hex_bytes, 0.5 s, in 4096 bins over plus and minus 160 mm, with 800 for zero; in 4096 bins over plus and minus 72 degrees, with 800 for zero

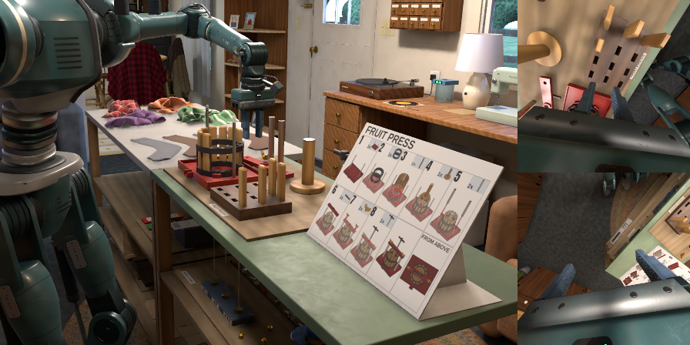R -192 0 951, 0 100 0, 24 0 97, 110. L -13 322 1495, -1 100 1, -83 0 -56, 30. Base. Camera 519, 0 28 96, 100 -1 0

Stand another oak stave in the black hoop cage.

800800800800800800000AD0701A9E8028058C4BA4800800800
